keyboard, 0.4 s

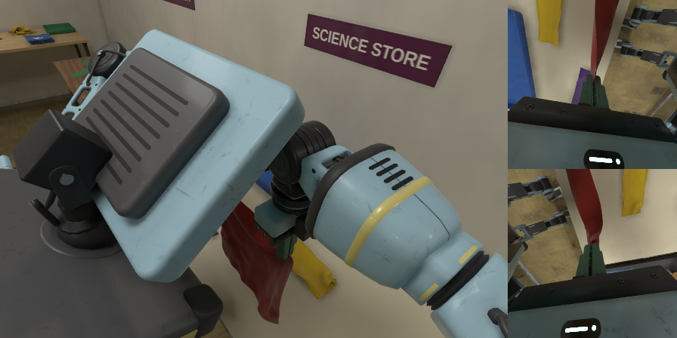R 65 418 307, 0 100 0, 79 0 61, 2. L -63 419 474, 0 100 0, -80 0 -60, 2. Base. Camera 714, 1 62 79, 100 -2 0

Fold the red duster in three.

-
